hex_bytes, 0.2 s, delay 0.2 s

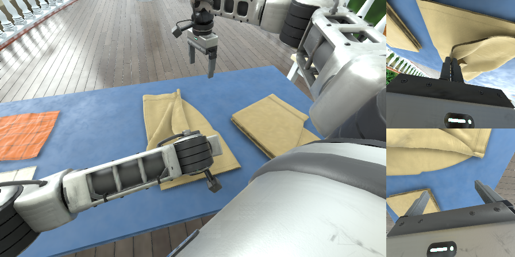R 29 325 575, 0 100 0, -54 0 84, 110. L 21 418 277, 10 80 60, -96 23 -14, 4. Base. Head -38 50. Camera 1337, 0 77 64, 100 0 0

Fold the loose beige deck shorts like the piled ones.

7E77F08017FF7FF81D0007E487A7F97C27EB7B0FFF8008007A0800800
